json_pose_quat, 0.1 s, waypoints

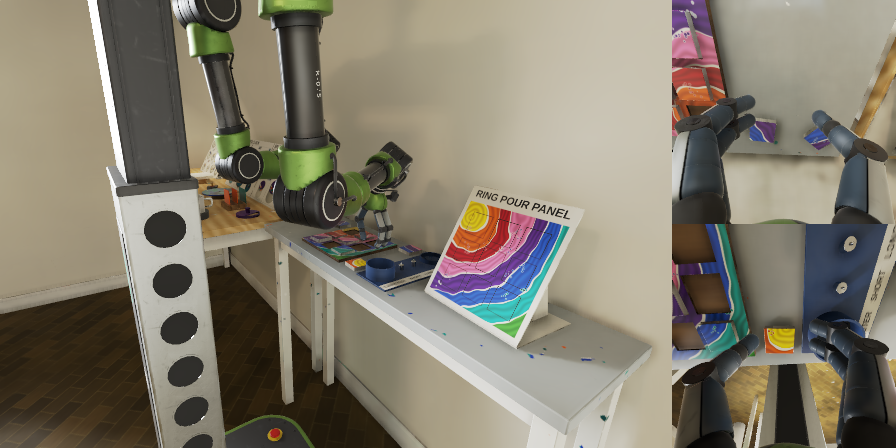R 418 -4 79, 0 -1 -100, 2 -100 1, 55, tips 0 -37 145, 12 36 147, -12 36 147. L 471 384 92, -1 -1 -100, 6 100 -1, 63, tips 0 40 145, 12 -39 146, -12 -40 146. Base. Camera -198 -737 420, 53 79 -30, 83 -56 0
{"right": {"position": [0.418, -0.004, 0.079], "rotation": [0.004, 1.000, 0.012, 0.001], "gripper": 0.055, "thumb": [0.000, -0.037, 0.145], "index": [0.012, 0.036, 0.147], "middle": [-0.012, 0.036, 0.147]}, "left": {"position": [0.471, 0.384, 0.092], "rotation": [0.003, -0.028, -1.000, 0.003], "gripper": 0.063, "thumb": [0.000, 0.040, 0.145], "index": [0.012, -0.039, 0.146], "middle": [-0.012, -0.040, 0.146]}, "base": [0.000, 0.000, 0.000]}

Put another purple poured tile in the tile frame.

{"right": {"position": [0.382, -0.059, 0.084], "rotation": [0.008, 1.000, -0.005, -0.002], "thumb": [0.000, -0.036, 0.145]}, "left": {"position": [0.516, 0.362, 0.070], "rotation": [0.000, -0.010, -1.000, 0.008], "thumb": [0.000, 0.041, 0.145], "index": [0.012, -0.040, 0.146]}}
